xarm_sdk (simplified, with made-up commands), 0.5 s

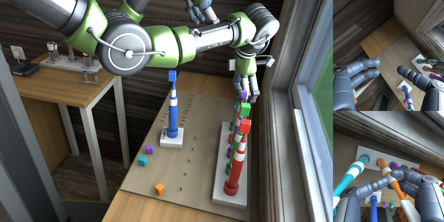R 644 95 192, 11 -25 -96, 20 -94 27, 0, tips 0 -6 126, 12 12 131, -12 4 128. L 529 304 348, 27 35 -90, 57 -81 -15, 33, tips 0 25 129, 12 -25 130, -12 -25 131. Base. Camera 446 -545 623, -4 80 -60, 100 5 1
right.set_servo_cartesian([643.9, 95.1, 192.2, 164.5, -3.0, 12.7])
right.set_gripper_position(0)
right.move_thumb(0.0, -6.3, 126.1)
right.move_index(11.5, 12.5, 131.4)
right.move_middle(-11.5, 3.8, 128.1)
left.set_servo_cartesian([529.4, 304.1, 347.6, -170.7, -24.8, 31.1])
left.set_gripper_position(222)
left.move_thumb(0.0, 25.3, 129.1)
left.move_index(11.5, -24.8, 130.4)
left.move_middle(-11.5, -24.6, 130.7)
base.move(0.0, 0.0, 0.0)

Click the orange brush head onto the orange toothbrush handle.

right.set_servo_cartesian([642.3, 94.6, 196.4, 164.3, -3.0, 12.7])
right.move_thumb(0.0, -1.8, 123.9)
right.move_index(11.5, 4.5, 127.4)
right.move_middle(-11.5, 2.8, 128.1)
left.set_servo_cartesian([527.6, 303.8, 348.3, -170.7, -24.9, 31.1])
left.set_gripper_position(224)
left.move_thumb(0.0, 24.9, 128.6)
left.move_index(11.5, -25.3, 130.6)
left.move_middle(-11.5, -24.9, 130.9)
